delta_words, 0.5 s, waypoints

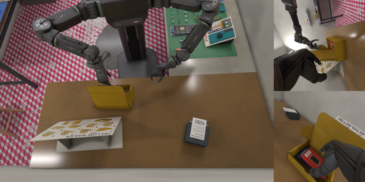R -258 921 448, 21 98 5, 15 1 -99, 35, tips 13 7 104, 13 72 105, 5 36 62, -8 33 55, -18 33 50. L 11 912 437, -36 46 -81, 93 20 -30, 18, tips 13 -18 104, 13 -61 105, 5 -36 62, -9 -34 55, -18 -33 49. Base. Camera 1089, -10 92 38, 99 11 0

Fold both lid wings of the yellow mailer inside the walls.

R left 140 up 45 tipaway 4 ccw 10 tipright 15 close 11t500507500i500491500m500500500r500500500l500500499 L left 61 up 2 near 16 tipaway 3 cw 8 tipright 1 open 1t499500500i500500500m500499500r500500500l500500500 B500500500
